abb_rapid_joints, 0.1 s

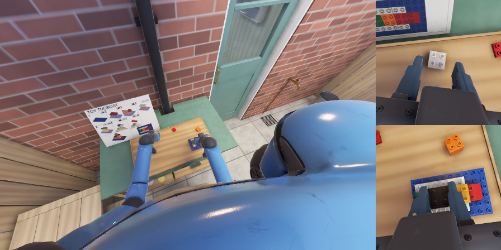R joints 5 -20 114 1 -58 -2, 443 -242 101, 59 -3 -81, -5 -100 0, 30. L joints -20 8 84 -2 -54 3, 588 41 86, 58 -18 -80, -30 -96 0, 47. Torso joints 845. Base. Camera 95 -26 897, 50 -20 -84, -37 -93 0
T_ROB_R: MoveAbsJ [4.7,-19.7,113.8,1.2,-57.7,-2.0], vmax, fine, tool0;
T_ROB_R: g_MoveTo 30.4;
T_ROB_L: MoveAbsJ [-19.7,7.6,83.7,-2.0,-54.4,3.1], vmax, fine, tool0;
T_ROB_L: g_MoveTo 47.4;
Set_torso [845.0];
Set_base [0.0,0.0,0.0];

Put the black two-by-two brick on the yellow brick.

T_ROB_R: MoveAbsJ [4.8,-19.6,113.6,1.3,-57.6,-2.0], vmax, fine, tool0;
T_ROB_R: g_MoveTo 42.4;
T_ROB_L: MoveAbsJ [-19.6,10.0,77.9,-2.0,-51.0,3.1], vmax, fine, tool0;
Set_base [-0.1,0.1,0.0];
